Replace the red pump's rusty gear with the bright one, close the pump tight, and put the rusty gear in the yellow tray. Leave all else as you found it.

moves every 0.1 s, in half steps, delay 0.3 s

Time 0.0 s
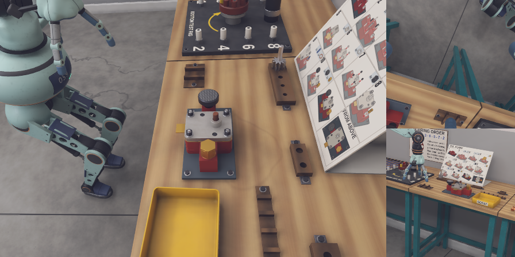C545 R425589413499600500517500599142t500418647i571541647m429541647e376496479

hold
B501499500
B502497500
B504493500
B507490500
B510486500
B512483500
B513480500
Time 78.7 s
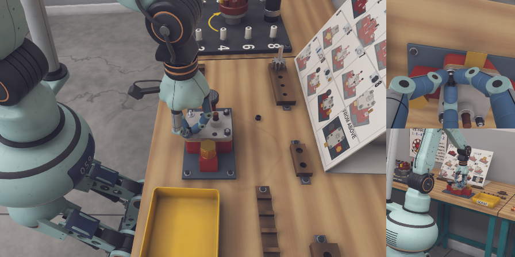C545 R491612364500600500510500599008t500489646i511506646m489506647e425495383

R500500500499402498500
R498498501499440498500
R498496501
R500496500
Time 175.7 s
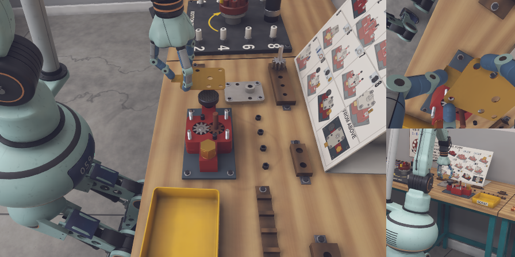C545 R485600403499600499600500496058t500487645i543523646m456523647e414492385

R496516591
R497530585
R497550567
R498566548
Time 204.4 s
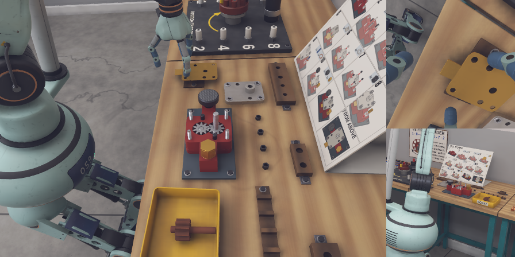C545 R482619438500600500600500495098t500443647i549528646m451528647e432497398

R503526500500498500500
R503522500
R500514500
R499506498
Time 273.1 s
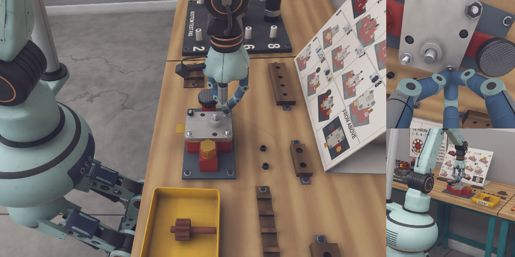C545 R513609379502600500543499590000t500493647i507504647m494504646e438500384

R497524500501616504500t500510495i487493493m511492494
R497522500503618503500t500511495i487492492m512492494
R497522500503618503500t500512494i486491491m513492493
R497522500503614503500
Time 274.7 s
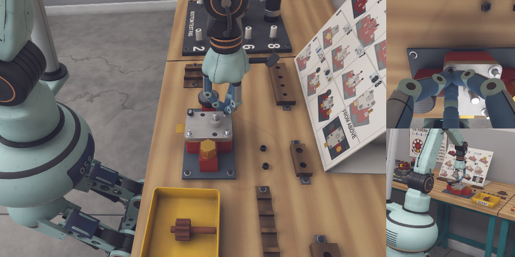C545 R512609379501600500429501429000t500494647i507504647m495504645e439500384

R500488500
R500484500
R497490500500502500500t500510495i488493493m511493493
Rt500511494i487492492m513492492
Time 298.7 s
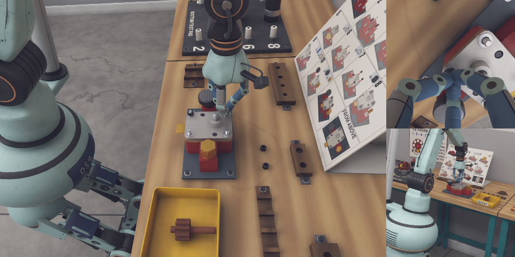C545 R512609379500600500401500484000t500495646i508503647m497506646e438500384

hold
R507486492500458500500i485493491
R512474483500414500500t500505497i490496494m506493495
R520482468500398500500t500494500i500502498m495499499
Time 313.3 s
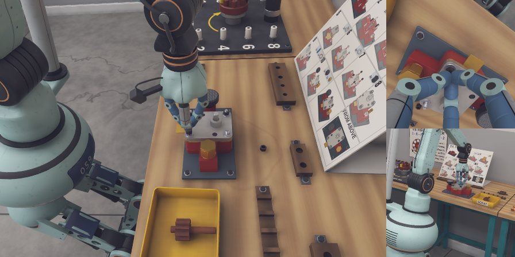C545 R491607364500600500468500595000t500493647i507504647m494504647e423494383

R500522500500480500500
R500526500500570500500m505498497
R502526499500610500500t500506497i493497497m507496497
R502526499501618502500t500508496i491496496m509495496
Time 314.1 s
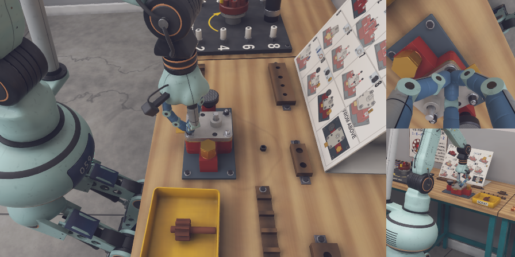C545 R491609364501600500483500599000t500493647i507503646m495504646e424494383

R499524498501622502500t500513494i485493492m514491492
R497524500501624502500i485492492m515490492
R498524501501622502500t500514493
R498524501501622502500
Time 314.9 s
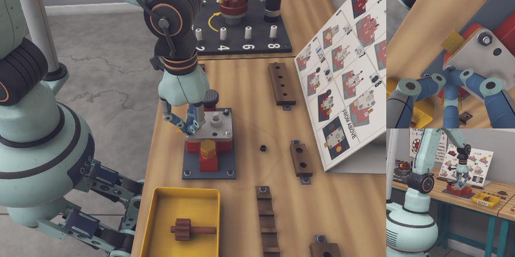C545 R492609364501600499600499494000t500493647i506502646m496503646e424494383

R500526503503620500500
R500526503503622500500
R501526502501620502500
R501526502501620502500
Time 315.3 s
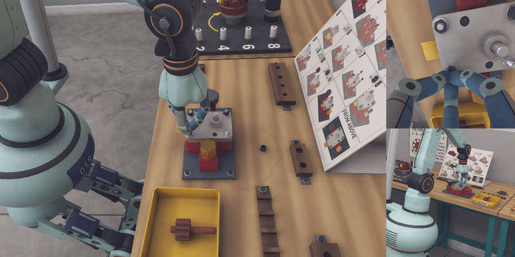C545 R491609364500600499557499418000t500493647i506502646m496503646e424494383

R501526502501620502500
R501526502501622502500
R503526500500622500500
R503526500500620500500
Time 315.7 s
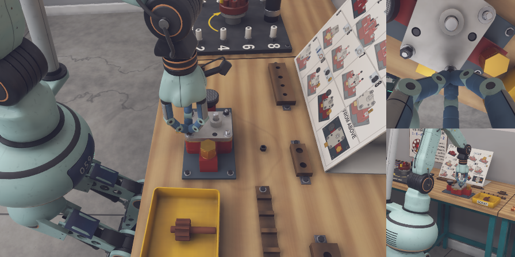C545 R491609364500600500472500404000t500493647i506502646m496503646e424494383

R503526500500622500500
R503522500501614502500
R502506499501570502500
R502490499500528500500
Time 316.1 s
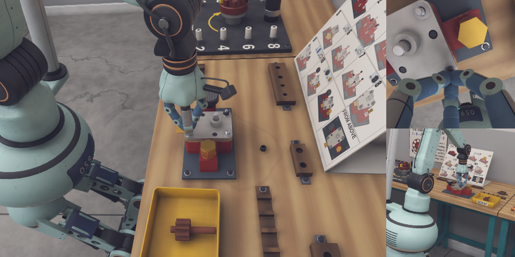C545 R491609364500600499407500463000t500493647i506502646m496503646e424494383

R500488500
Rt500512494i486493492m514491491
R500498500t500513493i485492491m515490490
hold
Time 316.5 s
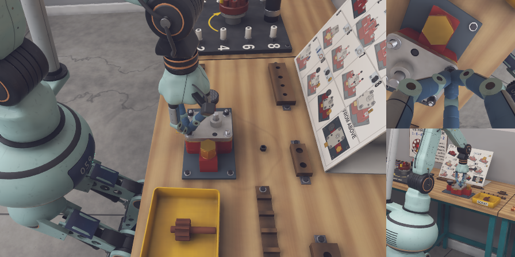C545 R492608364500600500400500504000t500494647i507503647m495504647e423494383

R500500500500492500500
R500500500500452500500
R500500500500406500500
R500500500500386500500t500507496i492496495m508495495
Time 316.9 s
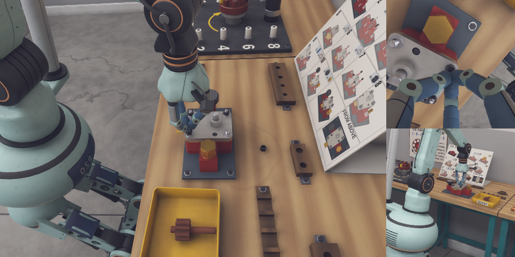C545 R491608364500600500400500504000t500494647i507503647m495504647e423494383

R500500500500382500500t500505497i495498497m505496497
R500500500500382500500m505497497
R500500500500382500500t500505497i495497497
R500500500500384500500i495497497
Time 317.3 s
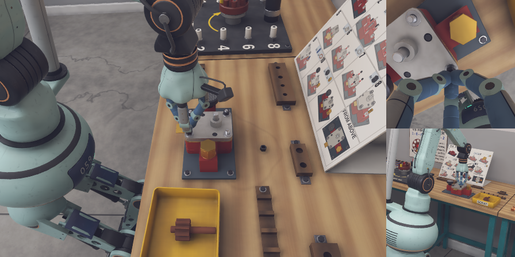C545 R491607364500600500421500439000t500493647i507503647m495504647e423494383

R500500500500382500500
R500502500500382500500
R500502500500380500500
R500500500500380500500m505497497
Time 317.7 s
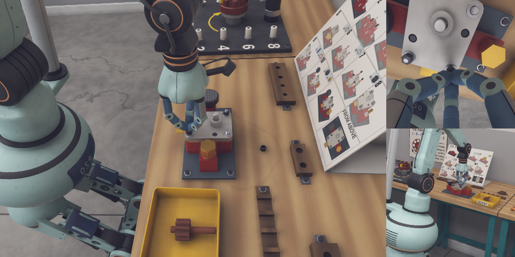C545 R491607364500600500498500400000t500493647i507503647m495504647e423494383

R500500500500380500500
R500500500500380500500
R500500500500382500500t500505498
R500500500500380500500
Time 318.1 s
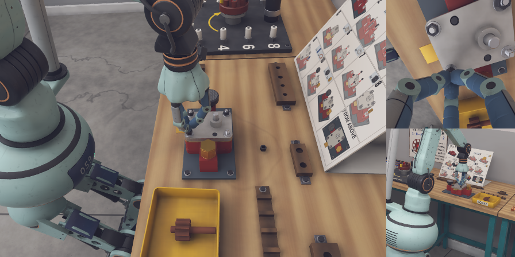C545 R491608364500600500577500436000t500493647i508503647m495504647e423494383

R500500500500382500500
R500500500500380500500
R500500500500382500500
R500500500500382500500t500504497
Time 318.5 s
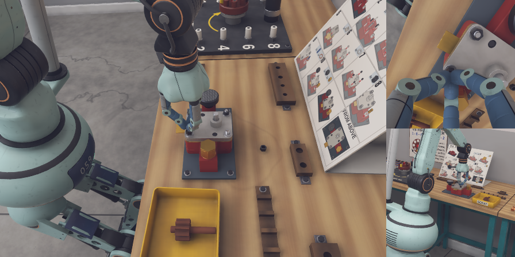C545 R491608364500600500598500521000t500493647i507503647m495504647e423494383

R500500500499384498500
R500500500499382498500
R500500500500380500500
R500500500500382500500
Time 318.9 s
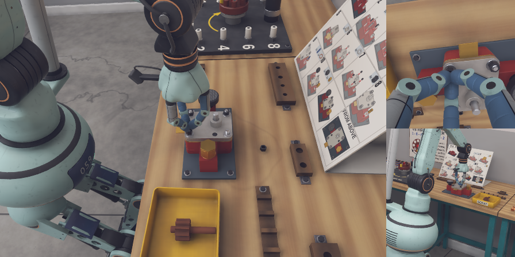C545 R491607364500600500545500589000t500493647i507503647m495504647e423494383

R500502500500384500500
R500508500499382498500i496498497
R500514500499396498500
R500522500500480500500
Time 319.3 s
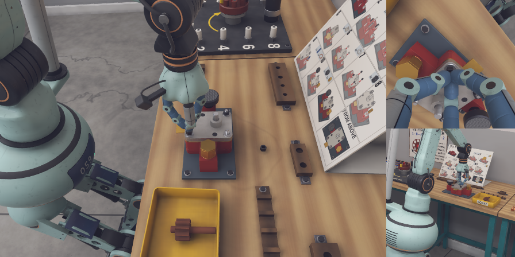C545 R491607364500600500458500591000t500492647i507503647m495504647e423494383

R500524500500570500500m504498497
R500526497500610500500
R500524497501620502500
R499524498501622502500t500508496i491496496m508495496
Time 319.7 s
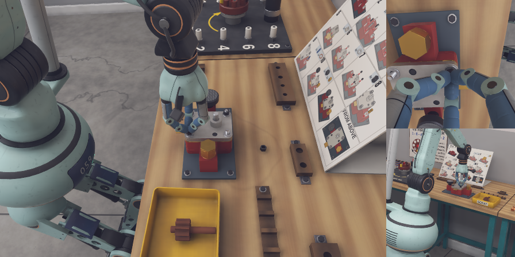C545 R491609365500600500427500568000t500492647i508503646m496504646e424494383

R499524498500622503500t500512494i486493493m513492493
R499524498501622502500t500513494i485493493m514491493
R499524498501620502500
R497524500503622503500
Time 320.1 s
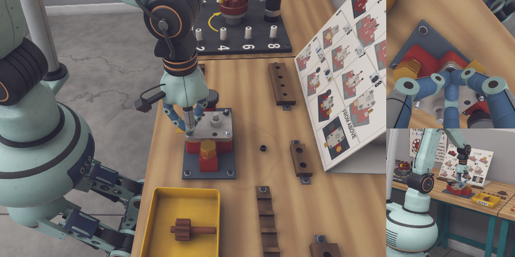C545 R492610364501600500506500600000t500493646i507503645m495504645e424494383

R498524501503622503500m513491492
R498524501501622502500
R498524501501622502500t500514493i485493492m514491492
R498524501501622502500
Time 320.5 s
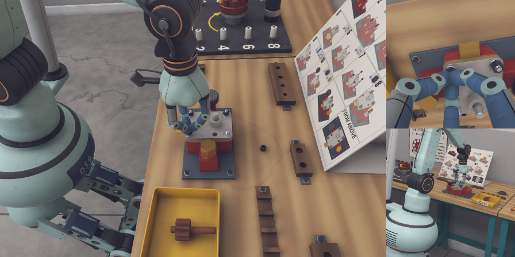C545 R492610364501600500582500558000t500493647i507502645m496504645e424494383

R498524501501620502500
R500524503501620502500
R500524503503622500500
R501524502503622500500
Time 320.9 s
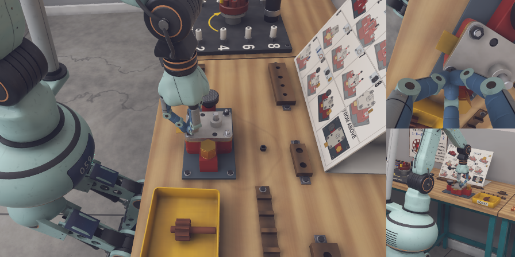C545 R491610364501600499596499472000t500493647i507502646m496504646e424494383

R501524502501622502500
R501524502501620502500
R501526502501620502500
R501526502501622502500
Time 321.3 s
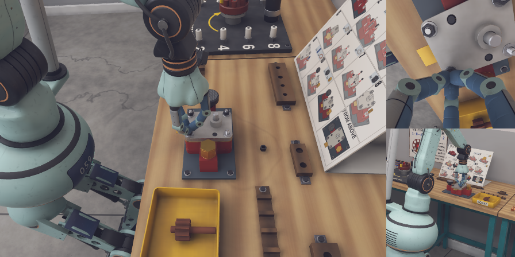C545 R491610364500600499537499407000t500493647i507502646m496504646e424494383

R503524500501622502500
R503526500500622500500
R502526499500620500500
R502526499502620499500
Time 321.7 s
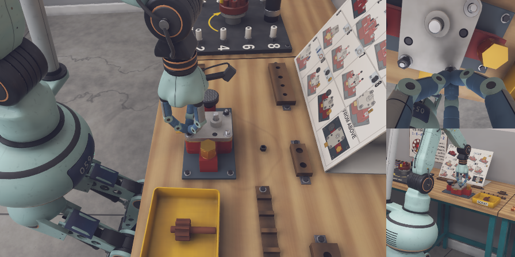C545 R491610364500600499450499413000t500493647i507502646m496504646e425494383

R502522499501614502500
R502506499501572502500
R502490499
R500488500m514490491
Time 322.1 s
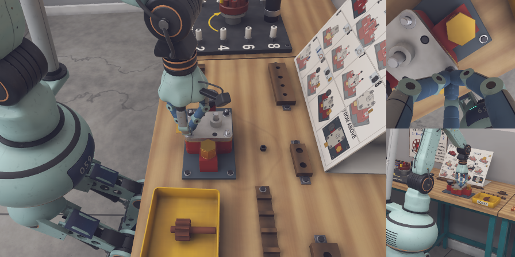C545 R491610365500600500400500493000t500493647i507502646m496504646e424494383

Rt500512494i486493492m513491491
R500498500t500513493i485493491m514490490
hold
R500500500500494500500
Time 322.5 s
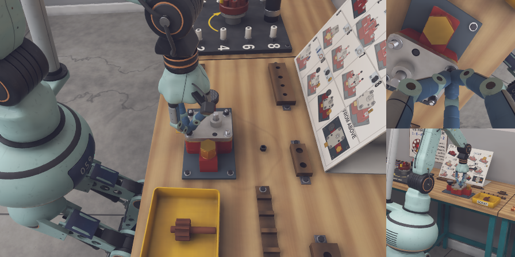C545 R491608364500600500400500504000t500494647i507503646m496504647e423494383

R500500500500452500500
R500500500500406500500
R500500500500386500500t500511495i488494494m511492493
R500500500500382500500t500505497i495498497m504496497
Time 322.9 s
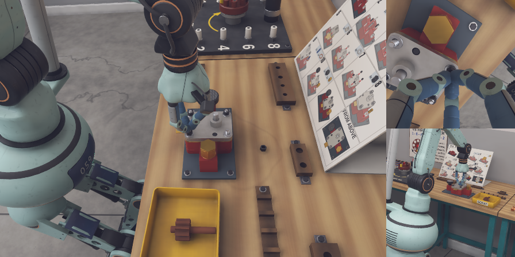C545 R491608364500600500400500498000t500494647i507503647m496504647e423494383

R500500500499382498500
R500500500499382498500t500505497i495498497
R500500500500380500500m505496497
R500500500500380500500
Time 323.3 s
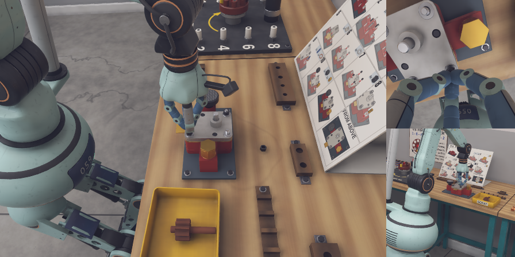C545 R491608364500600500445500417000t500493647i508503647m495504647e423494383

R500502500500384500500t500505497
R500500500500384500500m505497497
R500500500500382500500
R500500500500382500500
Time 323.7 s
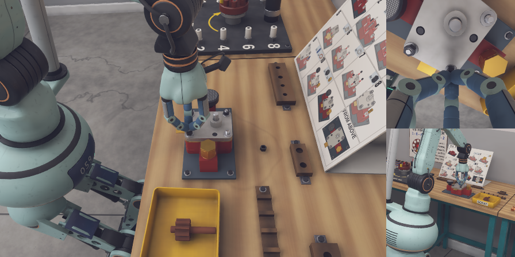C545 R491608364500600500521500402000t500493647i508503647m495504647e423494383

R500500500500380500500
R500500500500380500500
R500500500499380498500
R500500500499380498500
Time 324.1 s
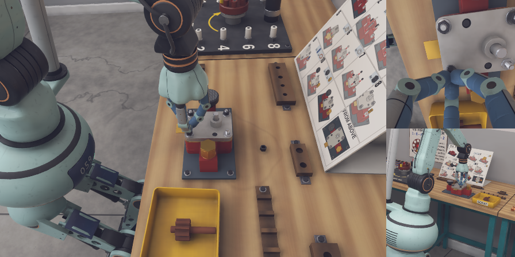C545 R491608364500600500589500454000t500493647i508503647m495505647e423494383

R500500500500380500500t500504498
R500502500498384501500
R500502500498382501500m504497497
R500500500500382500500i495498497
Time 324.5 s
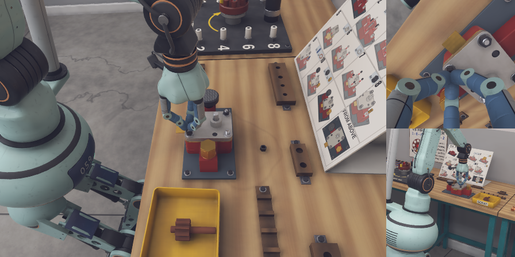C545 R491608364500600500591500542000t500493647i508503647m495505647e423494383

R500500500500382500500
R500500500499382498500
R500500500500382500500
R499500498500382500500
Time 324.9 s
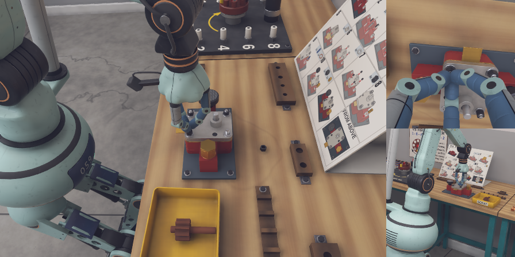C545 R491608364500600500513500599000t500493647i508503646m495505647e423494383

R500506500500382500500
R500514500500398500500
R500522500500482500500
R500526500500568500500
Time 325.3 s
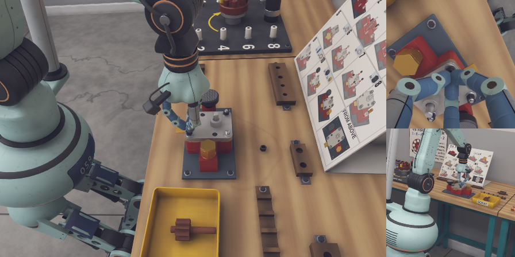C545 R491608364500600500430500571000t500493647i508503646m495505646e424494383

R499524498500612500500t500506497i493497497m505495498
R499524498501622502500t500508496i489495495m508493496
R499524498501620502500t500509496i488494494m509492495
R500524500501620502500t500510495i486494493m510492494
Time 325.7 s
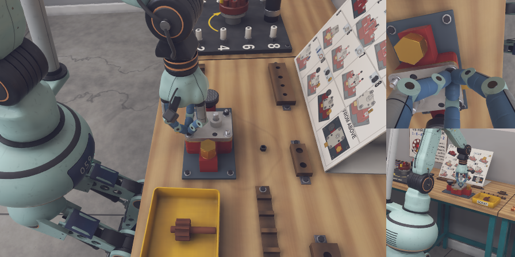C545 R492610364500600500443500582000t500493646i509503646m496505645e425494383

R498524501501620502500t500511495i485493492m511491494
R498524501501622502500t500512494i484492491m512490493
R500524500501620502500t500513494i483492491m513490492
R500524500501622502500
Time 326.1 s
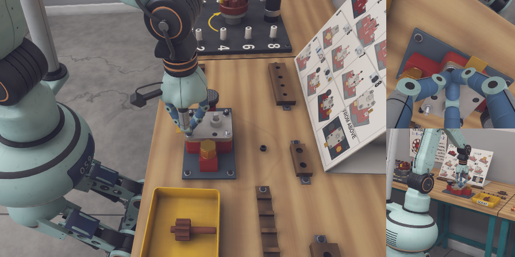C545 R491610364501600500529500596000t500494646i509503646m497505645e424494383

R500524500501620502500
R501524502501622502500
R501524502501620502500
R500524500501622502500
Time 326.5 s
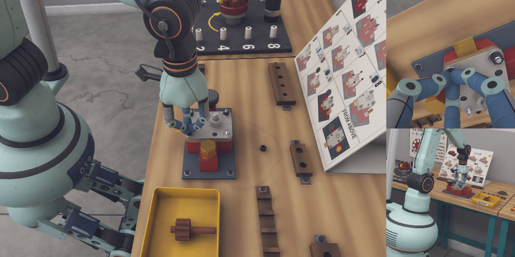C545 R491610364501600499593499538000t500494647i508503647m497505645e424494383

R500524500501622502500
R501524502501620502500
R501524502501622502500
R500524500501624502500
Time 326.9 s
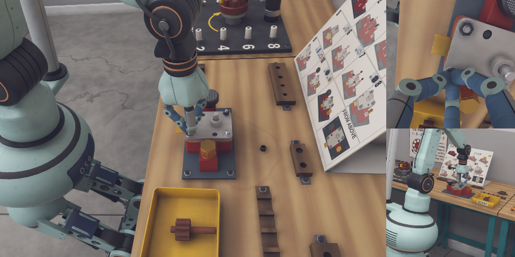C545 R491610364500600499587499451000t500494647i508503647m497505645e425494383

R500524500501622502500
R500524500501620502500
R500524500501622502500
R500524500501620502500
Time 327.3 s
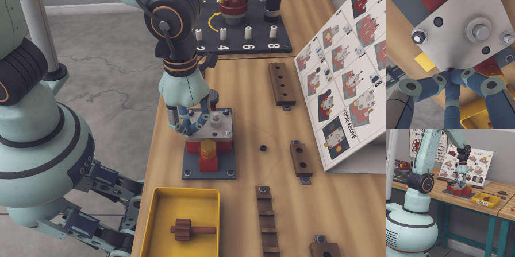C545 R491610364500600500516500401000t500494647i508503647m497505645e425494383

R500524500501620502500
R500524500501622502500
R500524500501622502500
R500522500501614502500
